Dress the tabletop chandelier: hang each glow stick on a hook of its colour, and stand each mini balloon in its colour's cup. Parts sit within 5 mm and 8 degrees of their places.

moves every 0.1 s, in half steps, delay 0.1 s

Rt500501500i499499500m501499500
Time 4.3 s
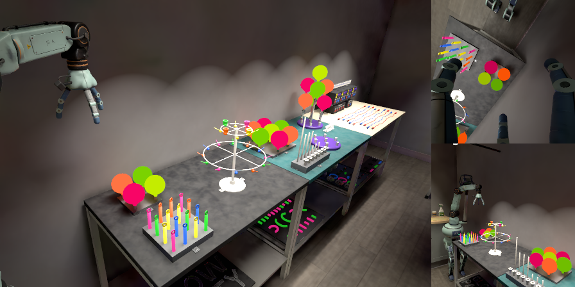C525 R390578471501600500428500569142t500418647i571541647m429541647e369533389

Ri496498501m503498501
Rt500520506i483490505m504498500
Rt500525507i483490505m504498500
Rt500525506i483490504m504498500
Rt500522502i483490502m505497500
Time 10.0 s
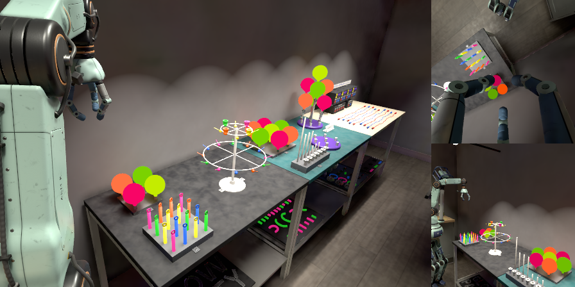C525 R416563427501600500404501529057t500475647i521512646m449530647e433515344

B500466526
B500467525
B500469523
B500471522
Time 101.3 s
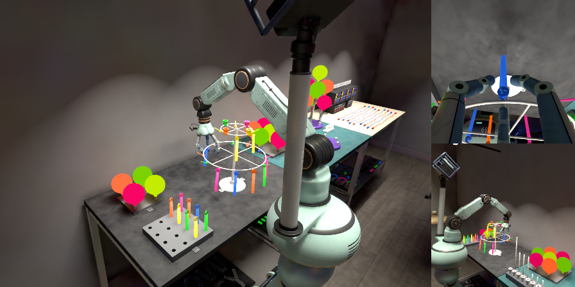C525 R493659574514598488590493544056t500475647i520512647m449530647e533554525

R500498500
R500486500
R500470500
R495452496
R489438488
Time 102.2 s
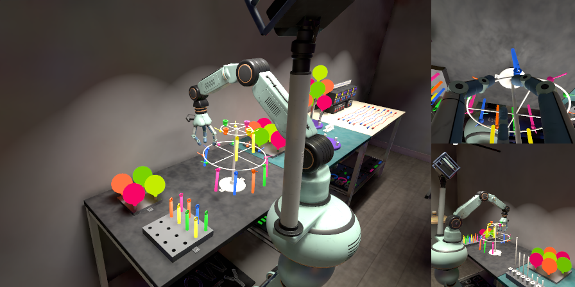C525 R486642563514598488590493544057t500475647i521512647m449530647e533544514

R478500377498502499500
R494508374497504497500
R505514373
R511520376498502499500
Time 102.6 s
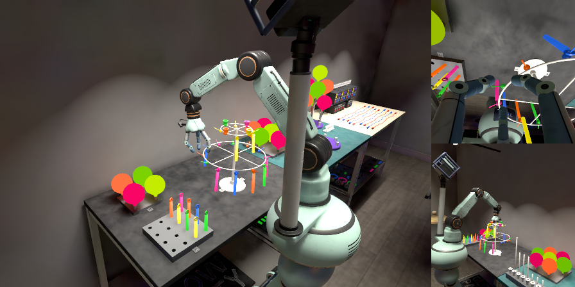C525 R481642539515598487590491542057t500475647i521512647m449530647e533538504

R515522377498502499500
R519524375497502497500
R521526379498502496500
R523526380500504497500
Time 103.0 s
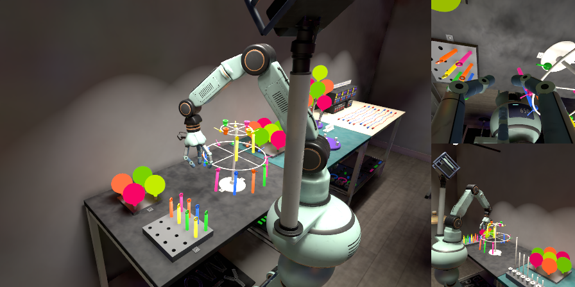C525 R485648508517598487591490541057t500475647i521512647m449530647e535530490

R525526380498504499500
R528528380
R527530381497502497500
R529532383
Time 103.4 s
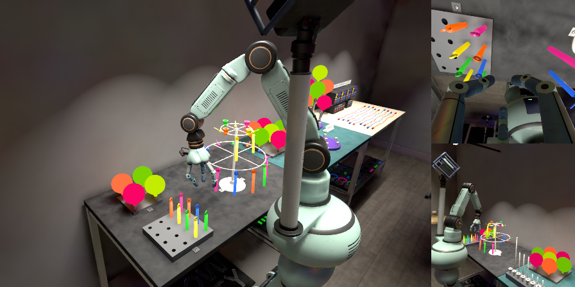C525 R490653485518598487591489539057t500475647i521512647m449530647e536528482

R526538399498502499500
R519546419498502499500
R512554452
R504556483
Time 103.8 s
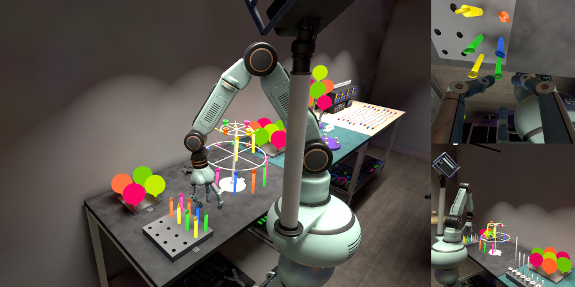C525 R495662462519597486592488538057t500475647i521512647m449530647e531529473

R500548497
R500536500
R500518500
hold
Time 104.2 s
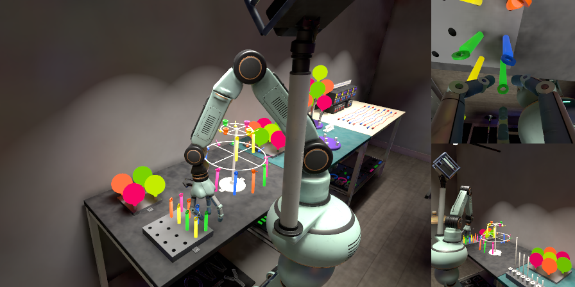C525 R496673459519597485592488538057t500475647i521512647m449530647e524535473

hold
Rt500503501i497499501
hold
Rt500503501
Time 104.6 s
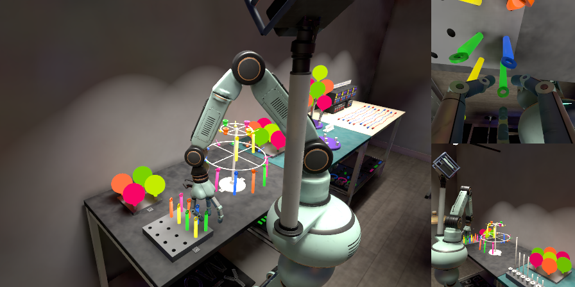C525 R496673460519597485592488538055t500477647i520512647m449530647e524535473

Rt500504500i498498500
Rt500505500i497498500
Rt500505499i497498500
Rt500505499i497498500
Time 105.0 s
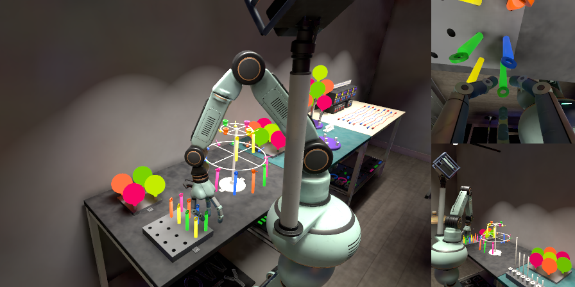C525 R496673460519597485592488538048t500483647i517510648m449530647e524535473

Rt500504499i496498499
Ri496497499
Ri496498499
Ri496497498
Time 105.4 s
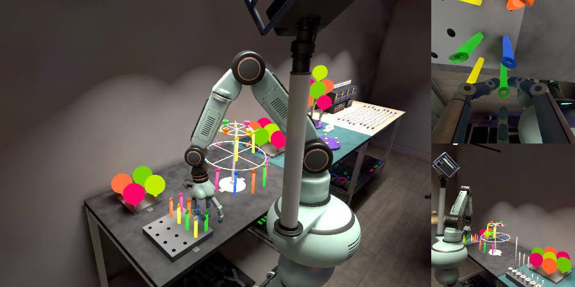C525 R496673460519597485592488538044t500486647i514508648m449530647e524535473

Rt500502500i495496498
R500498500t500503499i495496497
R500486500t500504499i495495497
R499466502
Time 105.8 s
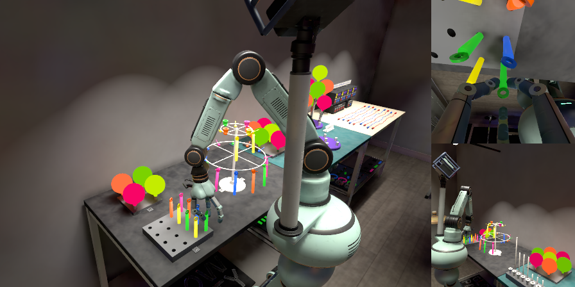C525 R496672460519597485592488538043t500486647i512508647m449530647e525535473

R499436504i496495497
R497410510500502500500
R494392529500504500500
R489388551498506499500
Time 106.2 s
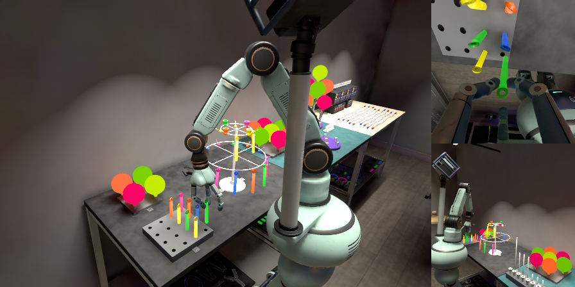C525 R495656462518597485592488537043t500486647i512508647m449530647e533528473

R482402574498510499500
R475418594501512498500
R472436610501514498500
R471454617501516498500
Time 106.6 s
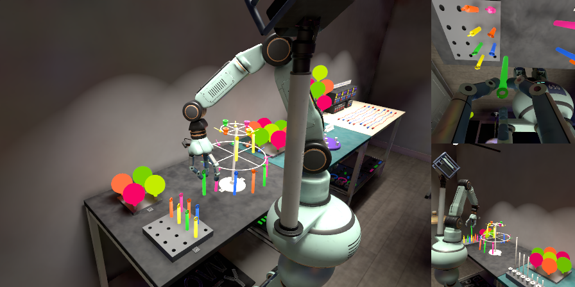C525 R490634482517597483595488528043t500486647i512508647m448530647e547521480

R472464623501516498500
R472470626500516500500
R477474627500518500500
R481476628501518498500
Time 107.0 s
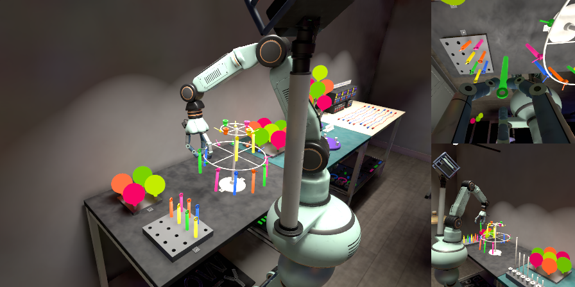C525 R485627506515597481598488517043t500486647i512508647m448530647e545523487

R485476629501518498500
R491478628501520498500
R498480629502520501500
R505482630502520501500
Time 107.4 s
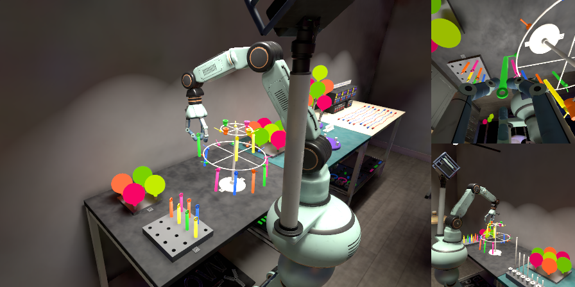C525 R483622535513597478599487502043t500486647i512508647m448530647e541530499

R515484628501522498500
R523486627501524498500
R535490626502524501500
R547494624502524501500
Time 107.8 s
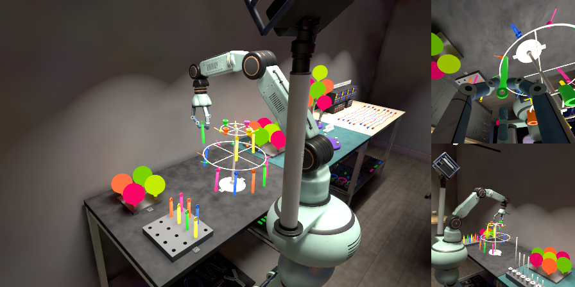C525 R487618563509597476598487485043t500486647i512508647m448530647e539539513

R561500614501524498500
R573506606501524498500
R583512597501524498500
R591522590500524500500
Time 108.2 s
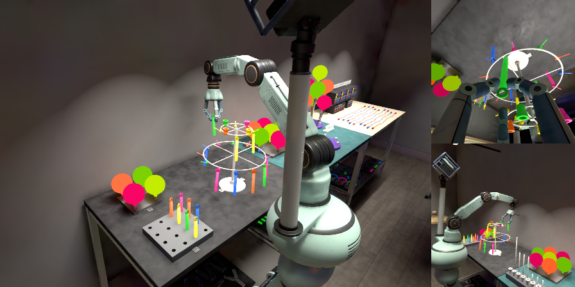C525 R504619590504597475593487465043t500486647i512508647m448530647e545551531

R592540580500524500500
R587560568503522500500
R572588545503520500500
R553606521501514498500
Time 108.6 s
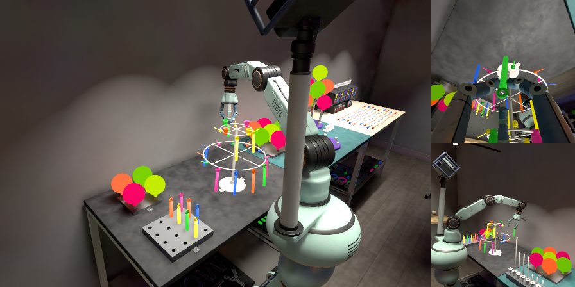C525 R523632605499597475585488449043t500486647i512508647m448530647e554557540

R531606500501508498500
R512590486
R504564483
R500540487500500500500
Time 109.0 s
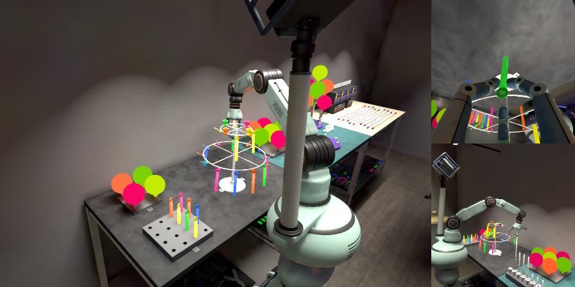C525 R527652603499597475583487446043t500486647i512508647m448530647e555560542

R500518494
R500506497
hold
hold
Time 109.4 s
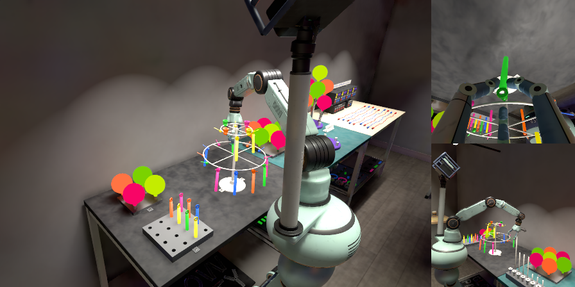C525 R527654602499597475583487446043t500486647i512508647m448530647e555560542

R501502496502502504500
R503504490502502510500
R504506485502500510500
R503508481
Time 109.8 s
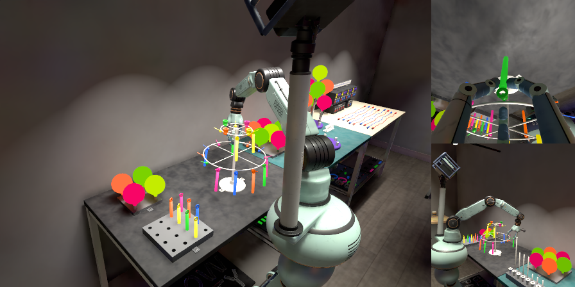C525 R528655601494597476583491446043t500486647i512508647m448530647e556558541

R501514474500500503500
R499516473
R499512476
R500510482
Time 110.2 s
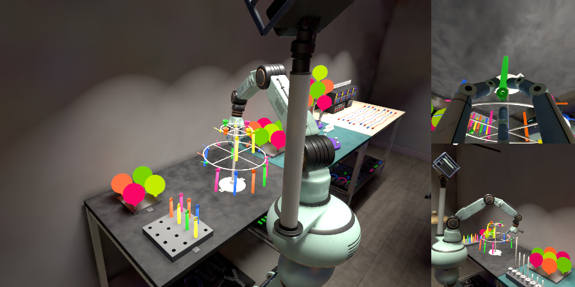C525 R527658595493597477584493446043t500486647i512508647m448530647e556554539

hold
hold
R500500500
hold
Rt500497499i503501500m503498500
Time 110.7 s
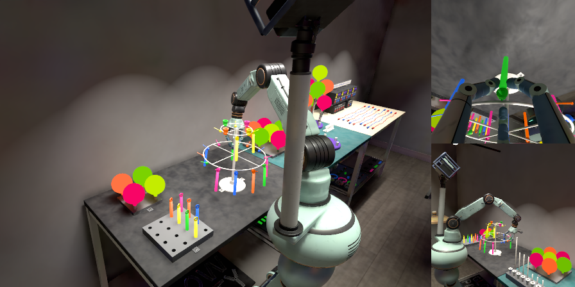C525 R527659594493597477584493446043t500486647i512508647m448530647e556553538

hold
Rt500497499i503502500
Rt500497499i502502500
Rt500497499i502502499
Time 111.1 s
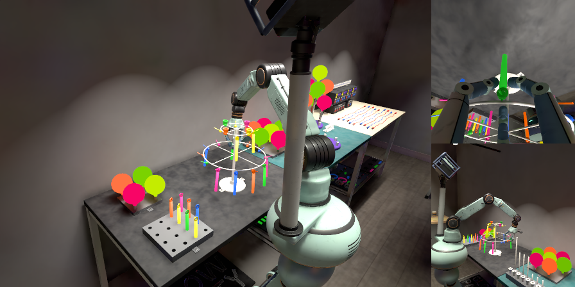C525 R527659594493597477584493446046t500482646i515509647m451528647e556553538

Rt500495500i503501500
Rt500494501i503501500
Ri504502500
Ri504502501
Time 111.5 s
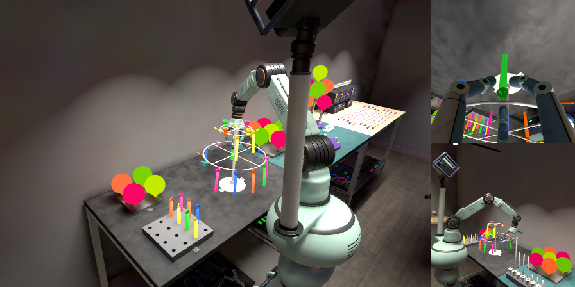C525 R527659594493597477584493446052t500476646i518511646m451528647e556553538

hold
Ri502501500
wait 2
R500484500
R500466500
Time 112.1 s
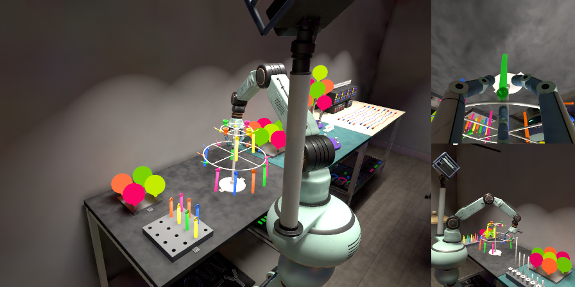C525 R527659594493597477584493446055t500476647i521513646m451528647e556553538

R496446499
R483436496
R448438484
R413448473
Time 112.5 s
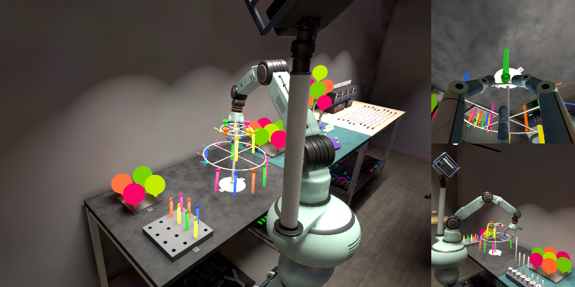C525 R525646593492597477584494446055t500476647i522513646m451528647e555548533

R393464459498498499500
R389478445
R395488426497494500500
R409494410497490500500
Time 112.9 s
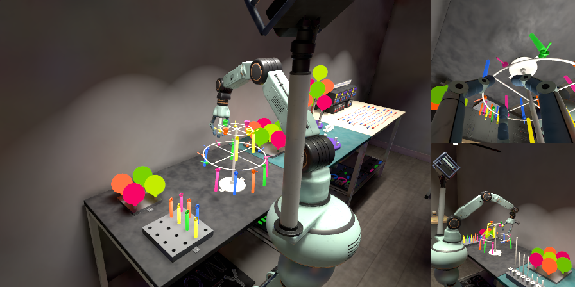C525 R504640585494597477584493446055t500476647i522513646m451528647e547547529

R424500394497490500500
R439504386496488499500
R453510379496486499500
R465514374496484499500
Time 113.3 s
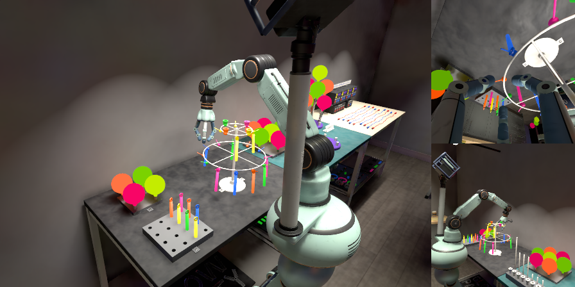C525 R487639563496597474588491454055t500476647i522513646m451528647e540543519

R477514376496484499500
R484516371494484498500
R491520372494482498500
R494522371494482498500
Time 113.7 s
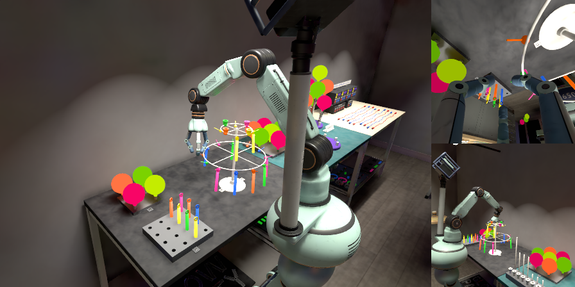C525 R480643535501596471593489465055t500476647i522513646m451528647e537536507

R499520374494482498500
R505522370494482498500
R508524373494484498500
R509524374494484498500
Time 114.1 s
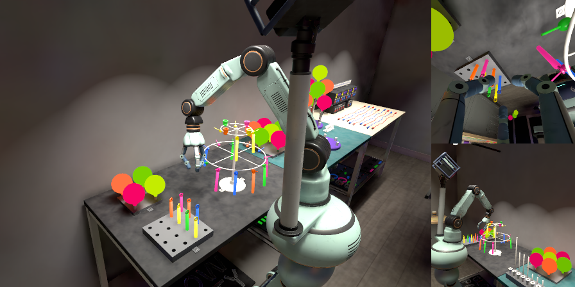C525 R480648506507595469597486479055t500476647i522513646m451528647e535532495

R512524374495482496500
R514524373495482496500
R515526374495482496500
R515528377495482496500
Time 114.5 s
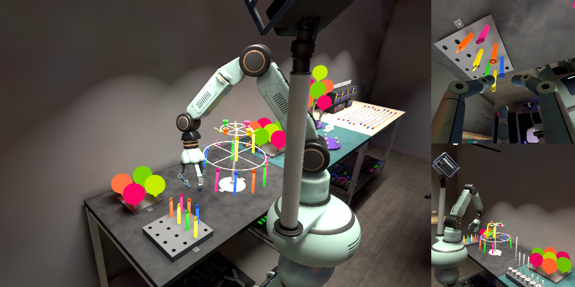C525 R482653477514593467598483493055t500476647i522513646m451528647e531531485

R514534391496486499500
R512544408496488499500
R507554446497492497500
R502560479
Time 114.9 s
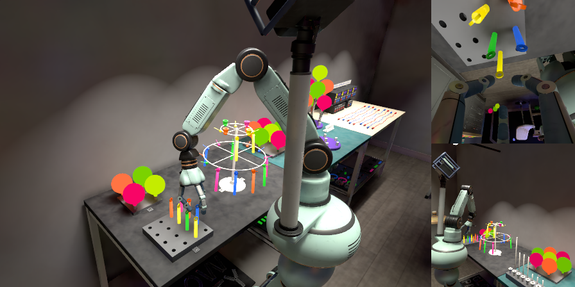C525 R486661453520592467598481505055t500476647i522513646m451528647e525534475

R500552497
R500538500
R500520500
hold
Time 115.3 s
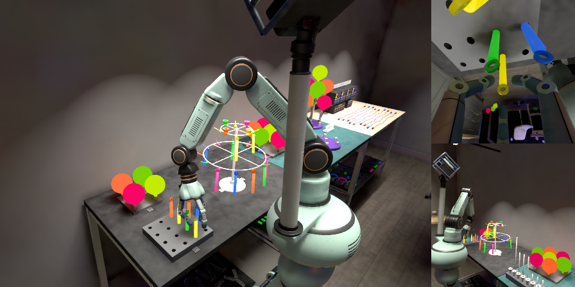C525 R486673450521592467598480506055t500476647i522513646m451528647e518541474

hold
Rt500503501i498498501
hold
Rt500503501i497499501
Rt500504500i497499500
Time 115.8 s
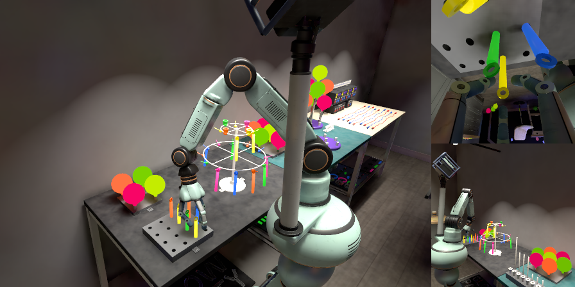C525 R486673450521592467598480506052t500478647i521512647m451528647e518541474

Rt500505500i497499501
Rt500505499
Rt500505499i497498500
Ri496497499
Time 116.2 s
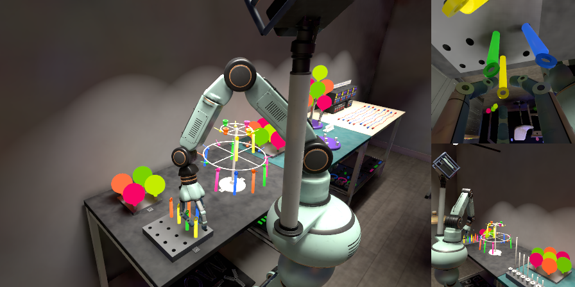C525 R486673450521592467598480506046t500483647i517510648m451528647e518541474

Ri496497499
Rt500501500i496498499
Ri495497498
Rt500502500i495497498
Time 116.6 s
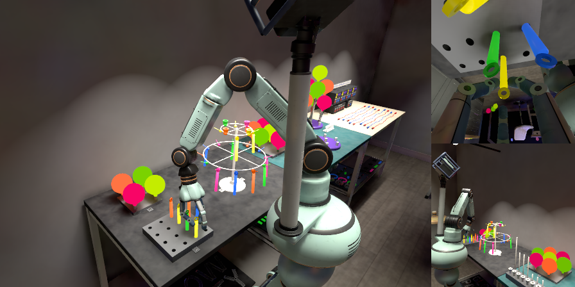C525 R486673450521592467598480506042t500486647i514508648m451528647e518541474

R500498500t500503499i495496497
R499486502t500504499i495496497
R499468502
R500440503
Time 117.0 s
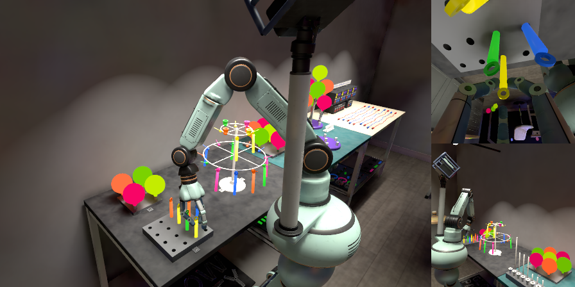C525 R486672450521592467598480506041t500486647i513508647m451528647e518540474

R501416508
R498396524
R495390543498502499500
R494398569498504499500
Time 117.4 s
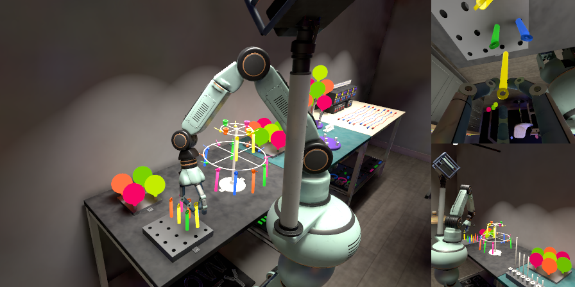C525 R486651454520592467598481506041t500486647i512508647m451528647e533528475

R492412590500504500500
R490434604501504498500
R490450614500504497500
R489462622498506499500
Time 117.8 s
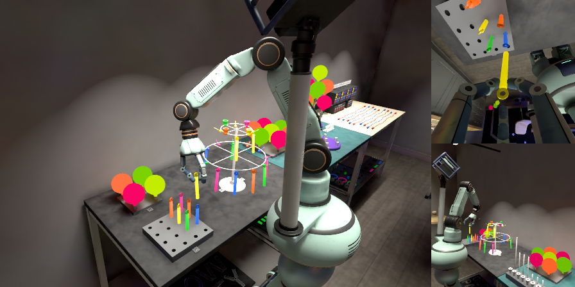C525 R484635471519592466598481503041t500486647i512508647m451528647e540525480

R489470624500506500500
R492472624503506500500
R496474622503506500500
R499476625501506498500
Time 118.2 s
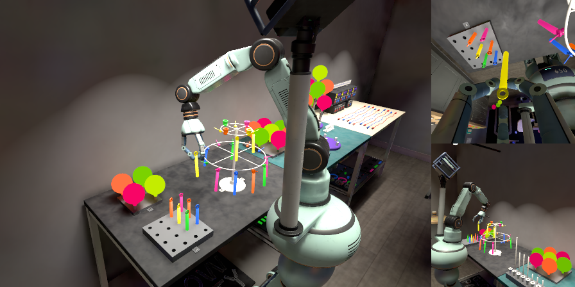C525 R483627498518592465598480498041t500486647i512508647m451528647e541527490

R503476626501508498500
R508474624500510500500
R514474622502512501500
R521476620503512500500
